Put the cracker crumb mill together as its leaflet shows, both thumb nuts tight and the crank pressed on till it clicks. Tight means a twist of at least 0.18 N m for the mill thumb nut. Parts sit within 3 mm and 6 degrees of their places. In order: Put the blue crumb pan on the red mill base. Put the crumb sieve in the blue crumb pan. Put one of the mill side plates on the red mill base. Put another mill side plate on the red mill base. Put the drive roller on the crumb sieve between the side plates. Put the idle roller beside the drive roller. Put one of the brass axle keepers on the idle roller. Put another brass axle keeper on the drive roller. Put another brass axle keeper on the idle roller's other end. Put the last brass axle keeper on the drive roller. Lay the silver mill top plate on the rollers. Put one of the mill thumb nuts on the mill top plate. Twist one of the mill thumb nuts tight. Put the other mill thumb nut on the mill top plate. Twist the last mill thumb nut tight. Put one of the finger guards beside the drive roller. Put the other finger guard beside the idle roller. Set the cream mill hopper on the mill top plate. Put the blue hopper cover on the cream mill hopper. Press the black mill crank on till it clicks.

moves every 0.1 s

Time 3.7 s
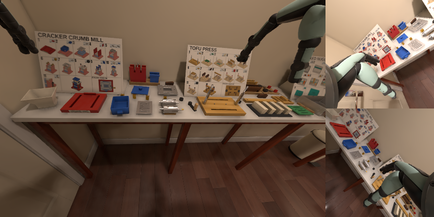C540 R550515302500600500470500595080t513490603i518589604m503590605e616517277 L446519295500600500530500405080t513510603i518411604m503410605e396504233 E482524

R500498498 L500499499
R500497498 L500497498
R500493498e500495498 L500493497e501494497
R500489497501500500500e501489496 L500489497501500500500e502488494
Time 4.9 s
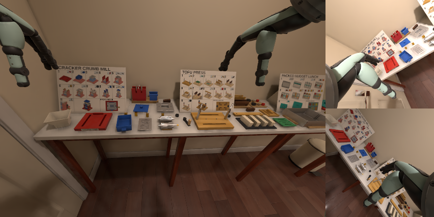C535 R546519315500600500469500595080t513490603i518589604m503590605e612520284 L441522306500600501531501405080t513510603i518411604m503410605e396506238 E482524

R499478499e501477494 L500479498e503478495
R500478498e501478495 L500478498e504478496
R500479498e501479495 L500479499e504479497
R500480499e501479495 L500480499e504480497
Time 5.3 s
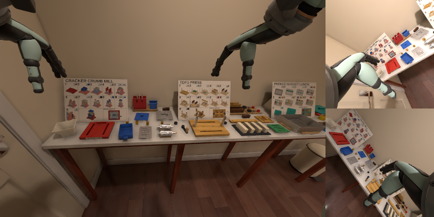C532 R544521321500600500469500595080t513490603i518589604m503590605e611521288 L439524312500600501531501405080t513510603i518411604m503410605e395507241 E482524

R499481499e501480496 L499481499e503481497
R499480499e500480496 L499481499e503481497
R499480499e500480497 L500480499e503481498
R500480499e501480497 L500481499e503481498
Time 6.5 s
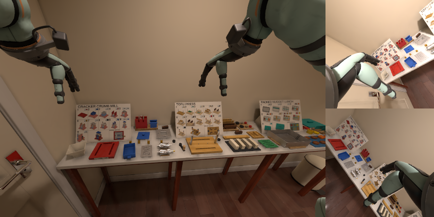C527 R540525335500600500469500595080t513490603i518589604m503590605e607523296 L435528325500600501531501405080t513510603i518411604m503410605e395510249 E482524

R499480499e500480498 L499480499e502481499
R499479499e499480499 L499480499e502481499
R499481499e500480498 L500481499e502481499
R500481499e501481498 L500482499e501482500
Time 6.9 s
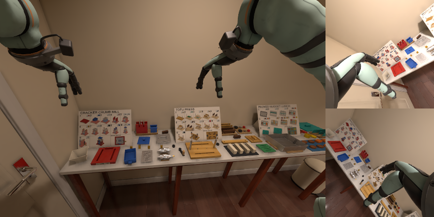C526 R538526338500600500469500595080t513490603i518589604m503590605e606523298 L434529328500600500531500405080t513510603i518411604m503410605e395511251 E482524

R500479499e500480499 L499480499e501481500
R500478499e499479499 L499478499e502479499
R500480499e500480499 L499480499e502480500
R499481498e500480499 L500481499500500500500e501481500
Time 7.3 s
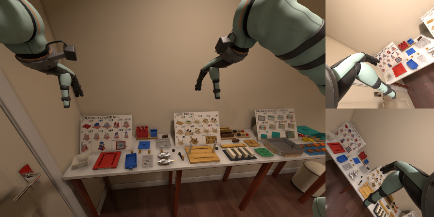C525 R538527340500600500469500595080t513490603i518589604m503590605e605523299 L433530331500600500531500405080t513510603i518411604m503410605e395511253 E482524

R499480499e500479499 L500480499e501480500
R500480499500500500500e500479499 L499481498e500481500
R500483499e501481499 L499484498e499482500
R499488499e501485499 L500488499e499485501
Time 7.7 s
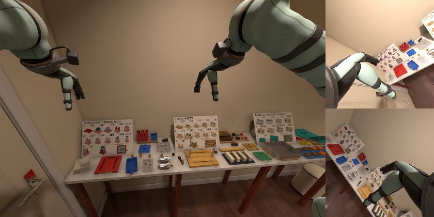C524 R537528341500600500469500595080t513490603i518589604m503590605e605524299 L432532332500600500531500405080t513510603i518411604m503410605e395512254 E482524

R499491498e501490500 L500491499e500491501
R500495498e500496500 Le500496501
hold
hold
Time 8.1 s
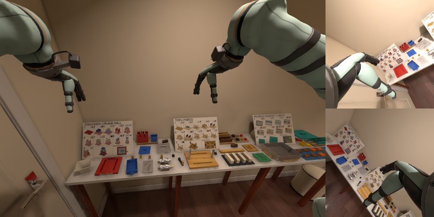C524 R537530341500600500469500595080t513490603i518589604m503590605e606523299 L432533332500600500531500405080t513510603i518411604m503410605e395511254 E482524

hold
hold
hold
L500499499500500499500
L501504503499500496500
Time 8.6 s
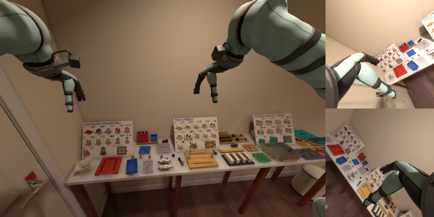C524 R537529341500600500469500595080t513490603i518589604m503590605e606523299 L433534332501600500531499405080t513510603i518411604m503410605e394511254 E482524

L503512509498501492500e497514511
L504522515497501487500e494525518
L504530521496501481500e491535521
L503537524495500476500e489543522
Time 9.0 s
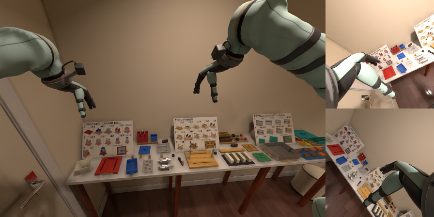C524 R537529341500600500469500595080t513490603i518589604m503590605e605523299 L435545341524597494528487405080t513510603i518411604m503410605e392521261 E482524

L500544525495497473500e488552520
L495547524495494470500e487559515
L489550522495492469500e488565510
L483551519495490470500e490565503
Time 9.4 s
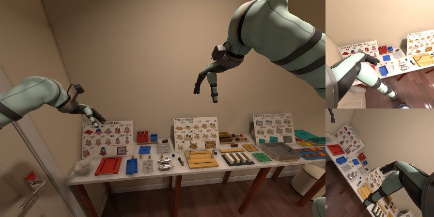C524 R537529341500600500469500595080t513490603i518589604m503590605e606523299 L434566351565576491527466410080t513510603i518411604m503410605e387547267 E482524

L478550514495488472500e492560496
L476547510496487475500e494554492
L477540506497488480500e497545491
L481532502497490485500e499535492
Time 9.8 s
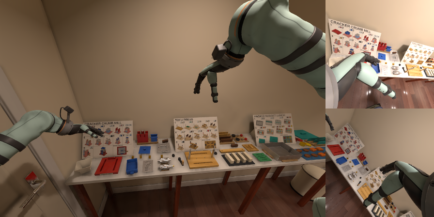C524 R537529341500600500469500595080t513490603i518589604m503590605e606523299 L424585356588548501528451417080t513510603i518411604m503410605e385570264 E482524

L489519500498493491500
L495507499
hold
hold
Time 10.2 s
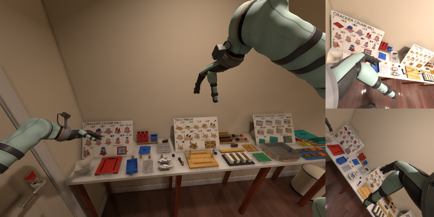C524 R537529341500600500469500595080t513490603i518589604m503590605e606523299 L422589357590544504529449419080t513510603i518411604m503410605e384575263 E482524

L501498499
hold
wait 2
L500497497
hold
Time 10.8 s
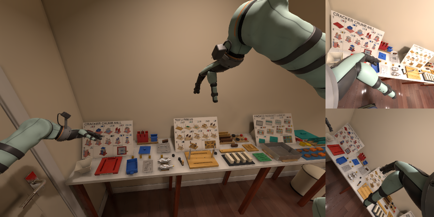C524 R537529341500600500469500595080t513490603i518589604m503590605e606523299 L422589356590544504529449419080t513510603i518411604m503410605e384575262 E482524

hold
hold
L500500499500499499500
L499511501499497497500
L495531504497494494500
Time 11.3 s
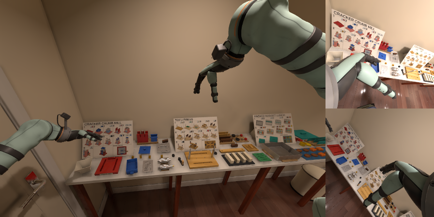C524 R537529341500600500469500595080t513490603i518589604m503590605e606523299 L422591357591542506530448420080t513510603i518411604m503410605e384576262 E482524

L492553506495490490500e510534497
L489578503493485486500e515549491
L487603495490479484500e519559483
L487625480487474484500e525565474
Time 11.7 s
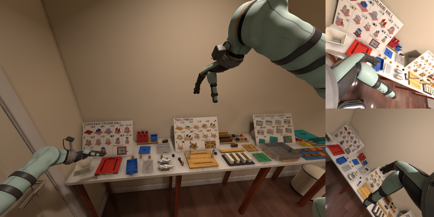C524 R537529341500600500469500595080t513490603i518589604m503590605e606523299 L417625358594525523534433434080t513510603i518411604m503410605e390596258 E482524

L490642460484471485500e531567464
L496653435481469487500e538564455
L506656410478468490500e544559447
L518647387476468494500e549549443
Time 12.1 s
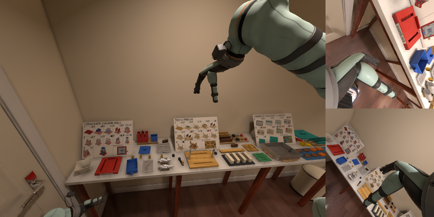C524 R537529341500600500469500595080t513490603i518589604m503590605e606523299 L416690333580518557539412473080t513510603i518411604m503410605e406624239 E482524

L529631371475471497500e551538442
L538606366475475498500e549526446
L543582372476480499500e545517453
L541557389480485500500
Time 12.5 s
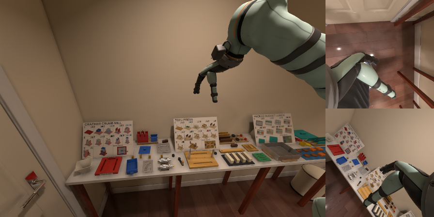C524 R537529341500600500469500595080t513490603i518589604m503590605e605523300 L430739278556539573536409521080t513510603i518411604m503410605e427637216 E482524

L534536415485489501500
L523520446490494501500
L510508476494497500500
L502502494
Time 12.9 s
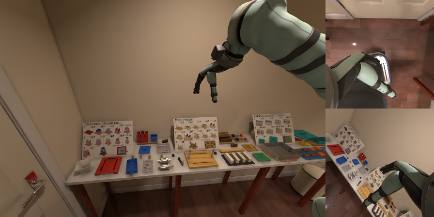C524 R537529342500600500469500595080t513490603i518589604m503590605e605523300 L440749252548551572533414539080t513510603i518411604m503410605e435638208 E482524

hold
hold
L500499500
hold
hold
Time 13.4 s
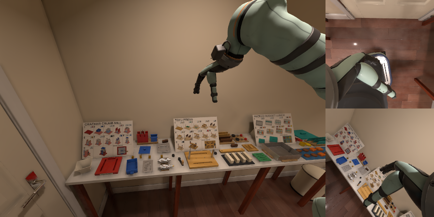C524 R537529341500600500469500595080t513490603i518589604m503590605e605523300 L440750252548551571533414539080t513510603i518411604m503410605e436638208 E482524

L500499500
hold
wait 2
B504500504
B514502513
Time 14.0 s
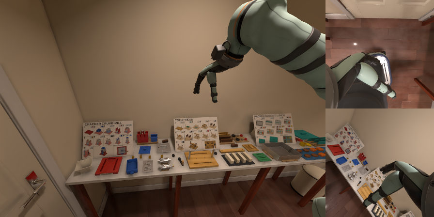C524 R537529342500600501469499595080t513490603i518589604m503590605e605523301 L440750253548551572533414539080t513510603i518411604m503410605e435638209 E482524

L499500501 B526504523
B537505533
B547506542
L498500504 B555508549
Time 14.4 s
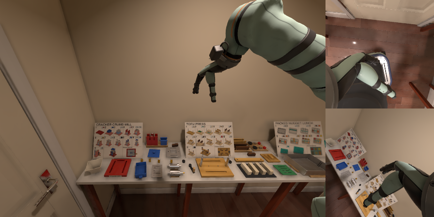C524 R537529343500600501469499595080t513490603i518589604m503590605e603523303 L439750254548551572533414539080t513510603i518411604m503410605e434638212 E482524

B559509554
B561510556
B560510554
L499499497501500500500 B557509551
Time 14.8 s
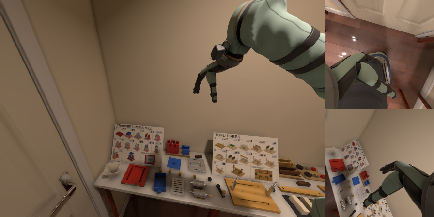C524 R537529341500600500469500595080t513490603i518589604m503590605e605523299 L440750252548551571533414540080t513510603i518411604m503410605e435638207 E482524

B552508547
R500498496500500500500 B544506540
R501498496 B533504530
B521503519
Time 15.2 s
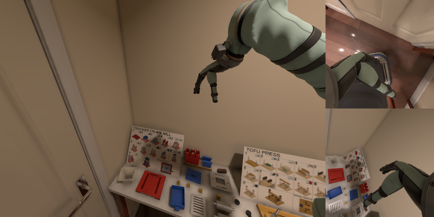C525 R537529341500600499469501595080t513490603i518589604m503590605e607523297 L441750250548551571533414539080t513510603i518411604m503410605e437638205 E482524

B510501508
hold
hold
hold
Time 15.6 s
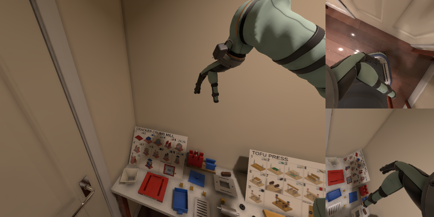C524 R538529340500600500469500595080t513490603i518589604m503590605e606523299 L441750251548551572533414539080t513510603i518411604m503410605e436638207 E482524

hold
hold
hold
hold
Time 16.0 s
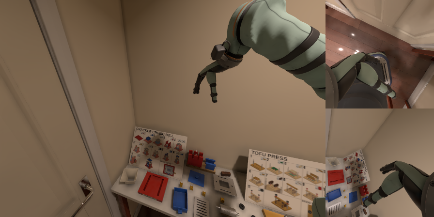C524 R537529342500600500469500595080t513490603i518589604m503590605e605523300 L441750252548551572533414539080t513510603i518411604m503410605e436638208 E482524

L500499499
hold
hold
R499500500500499500500
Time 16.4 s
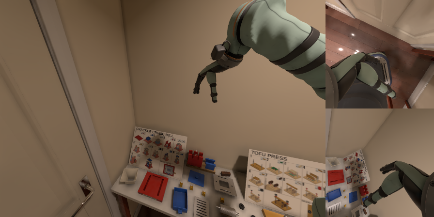C524 R537529342500600500469500595080t513490603i518589604m503590605e605523300 L440750253548551572533414539080t513510603i518411604m503410605e436638209 E482524

R496506504499497498500
R493514508498495496500
R490523511498492495500
R488532513497488495500e495517516
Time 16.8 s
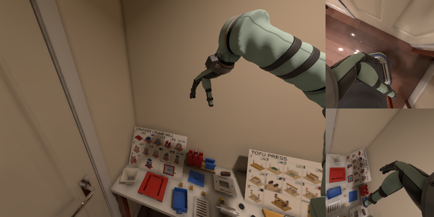C524 R535536345505600498462504592080t513490603i518589604m503590605e604525303 L440750252548551572533414539080t513510603i518411604m503410605e436638208 E482524

R487540514496485494500e494524520
R486548514495483494500e494527520
R485556514495480495500e495533519
R486563511495478496500e495540518
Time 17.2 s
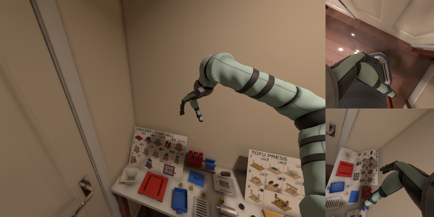C524 R529558351515599493439515578080t513490603i518589604m503590605e601538312 L441750252548551572533414539080t513510603i518411604m503410605e436638209 E482524

R488569507495478498500e498548514
R489572503495478500500e500553509
R492574498496478502500e502557502
R495574493497479505500e505560495
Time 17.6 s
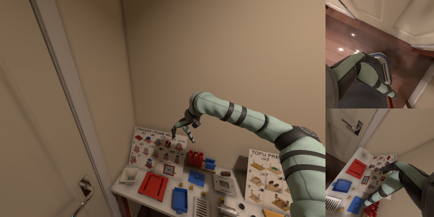C524 R524590353519598492417520552080t513490603i518589604m503590605e601560316 L440750252548551572533414539080t513510603i518411604m503410605e436638208 E482524

R498572488498482506500e507559487
R501569484500484507500e508557480
R503563482501486507500e509553474
R506557481501489507500e508548471
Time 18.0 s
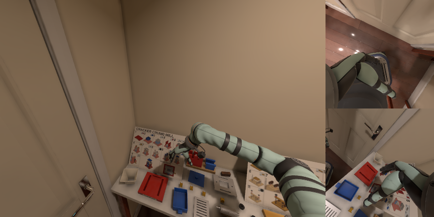C524 R524622347510599494405511528080t513490603i518589604m503590605e604586308 L440750252548551572533414539080t513510603i518411604m503410605e436638209 E482524

R508550480502492506500e509541468
R509542481503495505500e508534468
R509534483503496504500e507526470
R508527486502497503500e505520475
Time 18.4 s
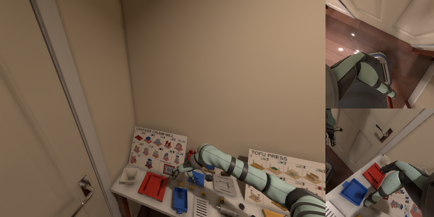C524 R528641340502600498402502519080t513490603i518589604m503590605e607601294 L440750252548551572533414539080t513510603i518411604m503410605e436638208 E482524

R506519489502498502500e503514481
R503511493
R501504497
R500500499
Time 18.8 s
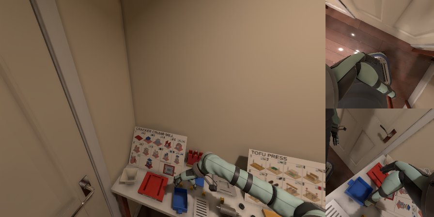C524 R530647337500600500402500517080t513490603i518589604m503590605e609605289 L440750252548551572533414539080t513510603i518411604m503410605e436638208 E482524

hold
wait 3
R499498499
R499497499
hold
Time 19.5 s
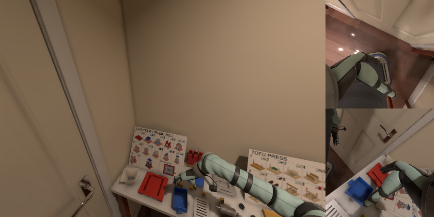C524 R530647337500600500402500517080t513490603i518589604m503590605e609605289 L440750252548551572533414539080t513510603i518411604m503410605e436638208 E482524

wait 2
Rt500499500i500502500
Rt500493497i500508496m500504498
Rt500486493i500514492m500512493
Rt499483489i500519487m500518488
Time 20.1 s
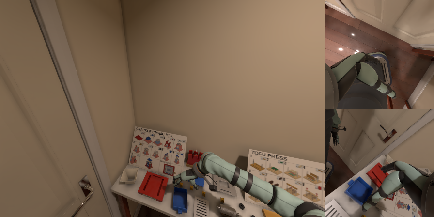C524 R530647337500600500402500517080t512480599i518597601m503597601e609605289 L440750252548551572533414539080t513510603i518411604m503410605e436638208 E482524

Rt500486489m500513490
Ri500510492m500511492
Rt500496495i500504495
Rt500498498
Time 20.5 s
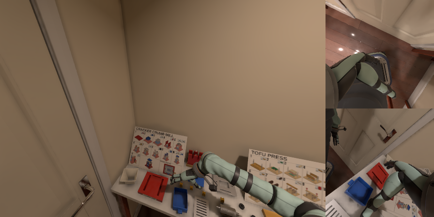C524 R530647337500600500402500517080t512470590i518609591m503610592e609605289 L440750252548551572533414539080t513510603i518411604m503410605e436638208 E482524

Rm500501499
E497510
E488535
E478568
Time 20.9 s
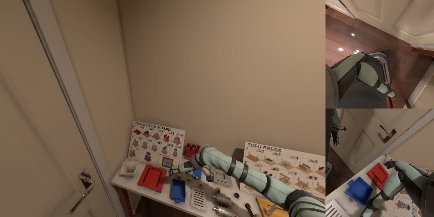C529 R527645337500600500401500515080t512469589i518610590m503611591e607603292 L440748251546551573532414540080t513510603i518411604m503410605e436636207 E481529

E469594
E466604
E469593
E479564
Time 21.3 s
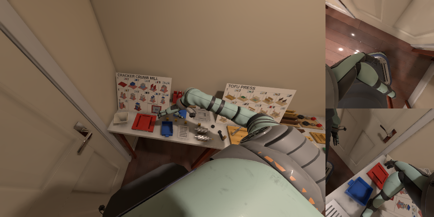C551 R513638343500600500400500502080t512469589i518610590m503611591e598596307 L437740246537551578527414543080t513510603i518411604m503410605e440628201 E474551

hold
hold
hold
hold
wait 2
